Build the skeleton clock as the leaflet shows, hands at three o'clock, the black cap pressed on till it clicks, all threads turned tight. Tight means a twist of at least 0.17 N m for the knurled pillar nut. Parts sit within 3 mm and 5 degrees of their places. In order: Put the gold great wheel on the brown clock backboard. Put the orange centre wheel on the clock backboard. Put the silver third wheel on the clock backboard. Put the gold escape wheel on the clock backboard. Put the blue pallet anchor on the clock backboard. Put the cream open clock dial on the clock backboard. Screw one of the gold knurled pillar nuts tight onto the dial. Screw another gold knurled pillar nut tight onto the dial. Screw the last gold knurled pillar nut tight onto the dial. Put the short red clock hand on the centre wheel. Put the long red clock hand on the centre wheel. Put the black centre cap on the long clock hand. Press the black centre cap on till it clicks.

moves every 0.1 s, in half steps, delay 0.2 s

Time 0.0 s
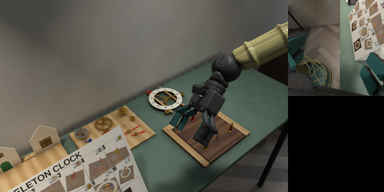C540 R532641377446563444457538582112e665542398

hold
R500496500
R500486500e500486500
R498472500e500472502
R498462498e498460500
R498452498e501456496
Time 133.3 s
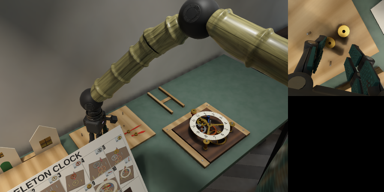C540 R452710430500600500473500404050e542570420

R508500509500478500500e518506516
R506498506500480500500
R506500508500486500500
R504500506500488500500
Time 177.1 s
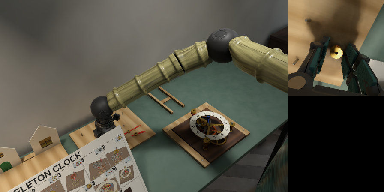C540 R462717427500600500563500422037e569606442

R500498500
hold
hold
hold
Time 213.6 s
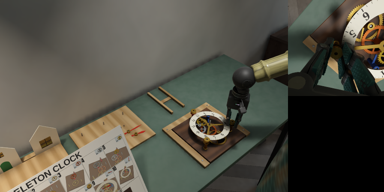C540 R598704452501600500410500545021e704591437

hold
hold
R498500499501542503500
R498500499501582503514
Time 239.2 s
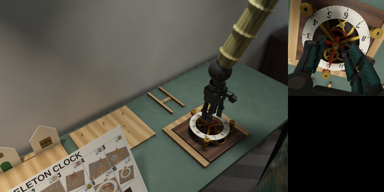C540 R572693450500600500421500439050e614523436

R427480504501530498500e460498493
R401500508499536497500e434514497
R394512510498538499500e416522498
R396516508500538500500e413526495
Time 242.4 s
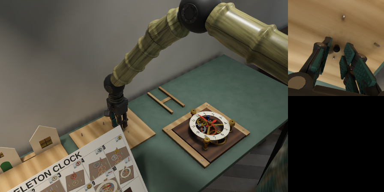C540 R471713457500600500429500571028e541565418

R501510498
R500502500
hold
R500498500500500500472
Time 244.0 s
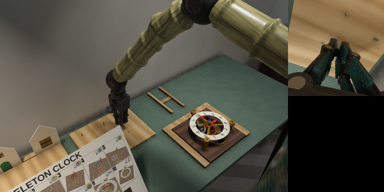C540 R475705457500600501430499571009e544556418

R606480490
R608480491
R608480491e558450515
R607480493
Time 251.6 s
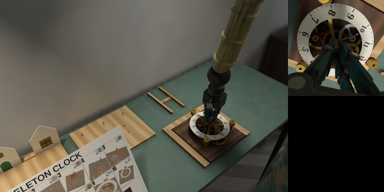C540 R572699450500600500430500571008e591523430

R500498500
R500484500
R499474497500500500474
R493480489
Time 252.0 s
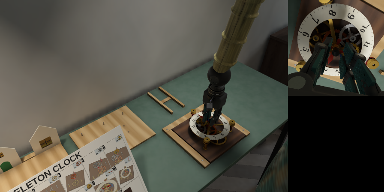C540 R572699450500600500430500571026e591523430

R484494484
R485508487
R494516494
R498518499
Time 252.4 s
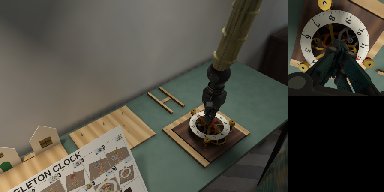C540 R570695448500600500430500571000e591520427

R500516500
R500524500
R500530500
R499536502
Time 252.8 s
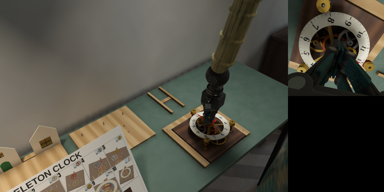C540 R569697447500600501430499571000e588521427

R501542503
hold
R501542503
hold
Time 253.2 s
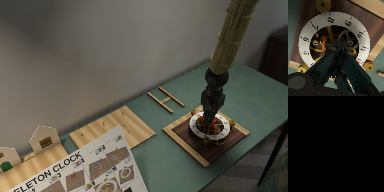C540 R569697447501600502430499571000e585522426

hold
R501528503
R501514503495500503520
R501500503
R505488504
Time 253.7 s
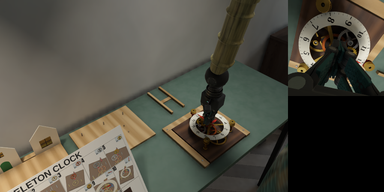C540 R569697447501600502430499571000e585522426

R510486508e541492511
R513488513e538494512
R511504510e518506514
R506516506e500514513
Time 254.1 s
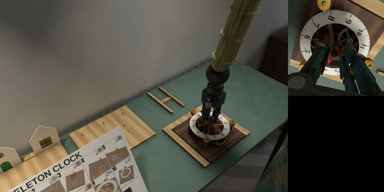C540 R570695449500600500430500571026e591520427

R501522503e492518510
R497520501500500500474e489518507
hold
R501504498
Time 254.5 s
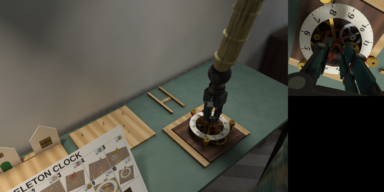C540 R572698450500600500430500571026e593522430

R501500498500498500500
hold
hold
hold
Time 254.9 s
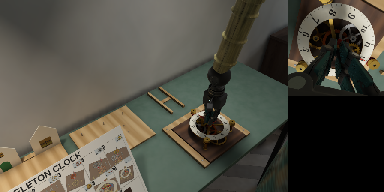C540 R572699450500600500429500571009e592524430

hold
R500496500
R500494500
hold
hold
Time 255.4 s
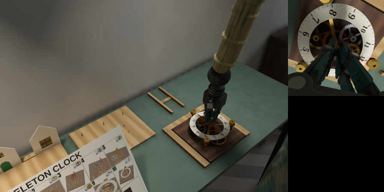C540 R572699450500600499429500571009e592524430

R500496500
R500498500500500500517
hold
hold
hold
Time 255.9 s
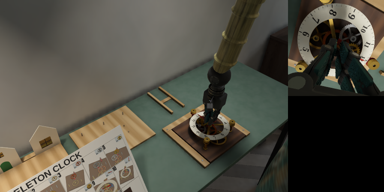C540 R572699450500600500429500571010e592524430

hold
R500496500
R500490500
R501476498
R501456498500500500540
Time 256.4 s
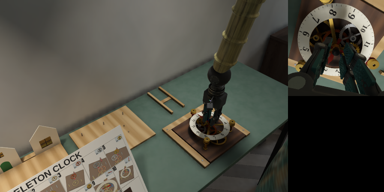C540 R572699450500600500429500571026e593523430

R498430499500500500540
R499412497500500500540
R501412498500500500540
R501426498500500500528e543448465
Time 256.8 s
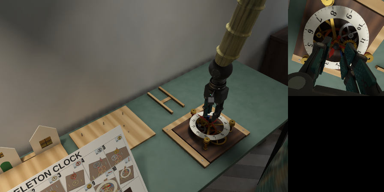C540 R572689451500600500429500571038e597515426

R500448500e533464475
R498466499e522478484
R498484499e511490493
Re503498499
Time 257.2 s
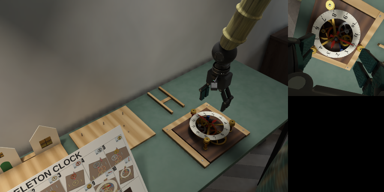C540 R572673450499600500429500571091e606503418

hold
hold
hold
hold
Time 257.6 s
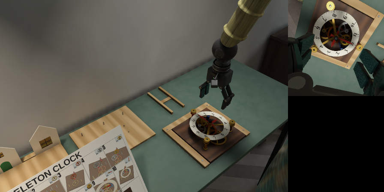C540 R572671450500600500429500571090e608502417

hold
hold
hold
hold
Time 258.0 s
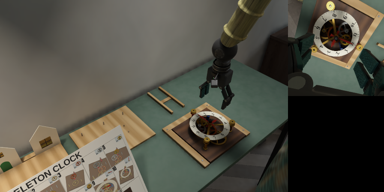C540 R572671450500600500429500571090e608502417

hold
hold
hold
hold
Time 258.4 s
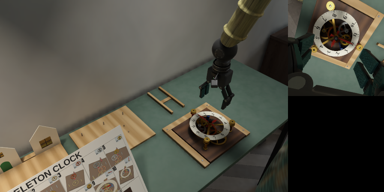C540 R572671450500600500429500571090e608502417

done
